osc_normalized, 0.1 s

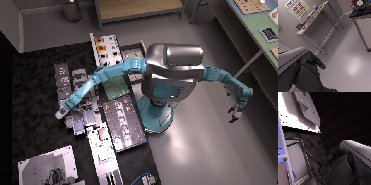R 379 -744 331, -5 -34 -94, 77 -61 18, 0, tips 18 39 106, 19 52 108, 7 45 63. L 265 465 412, 0 0 -100, -100 -1 0, 39, tips 15 -10 124, 15 -84 125, 6 -44 74. Base. Camera 763 -221 1634, -45 1 -89, -9 99 6

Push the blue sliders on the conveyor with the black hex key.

[0.000, 0.000, -0.005, 0.000, 0.000, 0.000, 1.00, 0.000, 0.000, 0.000, 0.000, 0.000, 0.000, 0.000, 0.000, 0.000, 0.000, 0.000, 0.000, 0.000, 0.000, 0.000, 0.18, 0.000, 0.000, 0.000, 0.000, 0.000, 0.000, 0.000, 0.000, 0.000, 0.000, 0.000, 0.000]
